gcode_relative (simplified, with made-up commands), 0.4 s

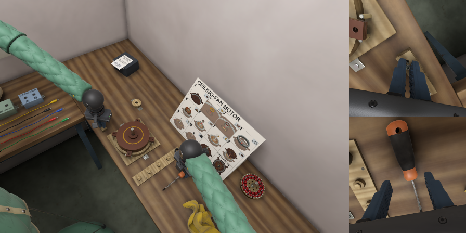R 679 -35 883, 0 0 -100, 1 -100 0, 52. L 493 395 864, 0 0 -100, -72 69 0, 8. Base. Camera 370 -218 1801, 41 40 -82, 79 -60 10

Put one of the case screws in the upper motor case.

T2 G91 G1 X7.3 Y-53.4 Z49.0 A0.3 B0.0 C-0.5 S0.3
M100 (base) 0.1 0.0 0.0
